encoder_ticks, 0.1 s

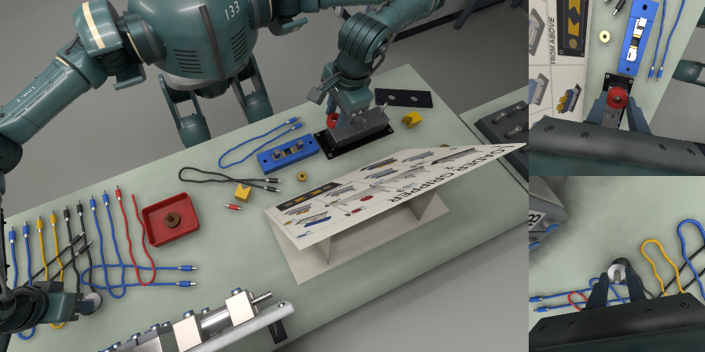R joints 90 59 -86 65 -91 93 -153, 528 -473 49, 1 1 -100, -35 -94 -1, 30. L joints 105 52 -84 117 106 -101 -23, 381 200 147, 0 0 -100, -100 0 0, 34. Torso joints 241. Base. Camera 673 -84 667, -39 13 -91, 39 92 -4
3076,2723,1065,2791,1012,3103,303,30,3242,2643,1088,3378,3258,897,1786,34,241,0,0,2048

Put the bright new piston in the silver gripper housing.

3085,2722,1068,2790,1012,3115,303,30,3242,2643,1088,3379,3258,897,1785,0,241,0,0,2048
